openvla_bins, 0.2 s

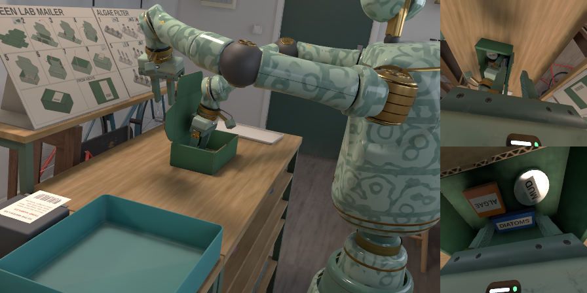R -73 14 1363, -29 88 37, -34 26 -90, 84. L -150 -130 1177, 2 80 60, -93 -21 31, 31. Base. Camera 1321, 11 -94 -32

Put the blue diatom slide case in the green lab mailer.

128 130 129 128 128 128 182 128 128 128 128 128 128 71 128 128 128
